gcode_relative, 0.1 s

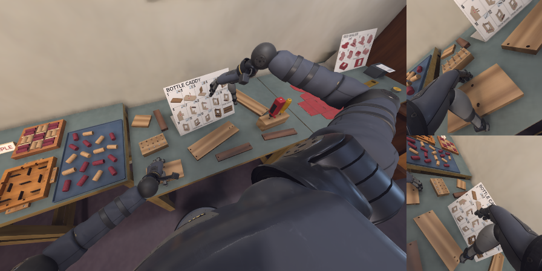R 471 -361 316, 0 0 -100, 88 48 0, 96, tips 15 -12 123, 21 106 124, 4 106 125, -13 107 122, -28 104 102. L 425 11 15, 3 -10 -99, -96 26 -6, 96, tips 15 18 120, 21 -111 121, 4 -112 122, -13 -113 119, -28 -109 99. Base. Head -31 56. Camera 111 -37 720, 48 -29 -83, -52 -85 0

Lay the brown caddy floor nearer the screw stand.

T2 G91 G1 X0.0 Y0.0 Z0.0 A0.0 B0.0 C0.0 S93.3
T2 M100 (thumb) 0.0 -4.0 1.5
T2 M100 (index) 0.0 3.8 1.2
T2 M100 (middle) 0.0 4.4 0.2
T2 M100 (ring) 0.0 4.4 0.7
T2 M100 (little) 0.0 3.0 1.5
